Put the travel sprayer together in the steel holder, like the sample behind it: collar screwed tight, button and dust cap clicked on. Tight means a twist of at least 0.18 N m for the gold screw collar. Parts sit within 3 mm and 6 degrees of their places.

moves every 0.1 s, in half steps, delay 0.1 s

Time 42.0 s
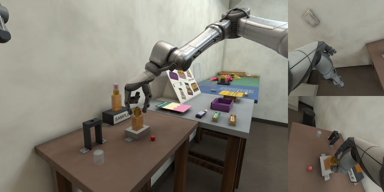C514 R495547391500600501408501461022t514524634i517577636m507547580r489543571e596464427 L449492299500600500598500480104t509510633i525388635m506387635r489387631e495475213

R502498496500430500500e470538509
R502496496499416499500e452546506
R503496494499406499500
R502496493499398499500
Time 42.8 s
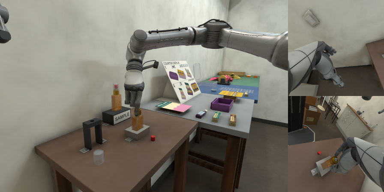C514 R495546390498600499518500402022t514524634i517577636m507547580r489543572e570478424 L449492299500600500598500480104t509510633i525388635m506387635r489387631e495475213

R503498497503392497500e407512449
R503498497503392497500e417504448
R503496497504392499500
R503498500504390499500e444494457
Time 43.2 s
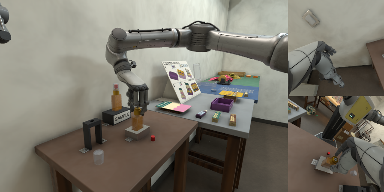C514 R496546390498600498583500444022t514524634i517577636m507547580r489543572e555479415 L449492299500600500598500480104t509510633i525388635m506387635r489387631e495475213

R503498500504392499500e458480460
R501496499506402500500e469472466
R501496499506414500500e481478477
R501496499504448499500
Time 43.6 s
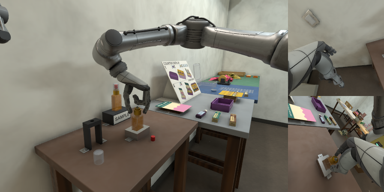C514 R496546390499600498599501515022t514524634i517577636m507547580r489543572e550474410 L449492299500600500598500480104t509510633i525388635m506387635r489387631e495475213

R503496500504480499500
hold
hold
Rt500502500i499497500
